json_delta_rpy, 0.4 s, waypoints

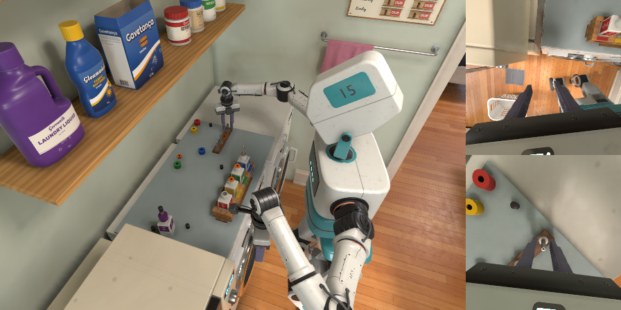R 528 -548 47, 0 0 -100, -93 -37 0, 34. L 326 278 239, 0 0 -100, 0 -100 0, 60. Base. Camera 354 735 1121, 8 -70 -71, -99 -10 -1

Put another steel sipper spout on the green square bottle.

{"right": {"position": {"x": 0.2, "y": 0.3, "z": -0.4}, "rotation": {"roll": 0.1, "pitch": 0.0, "yaw": 0.0}, "grip": 0.03}, "left": {"position": {"x": -0.6, "y": 1.1, "z": 0.0}}}
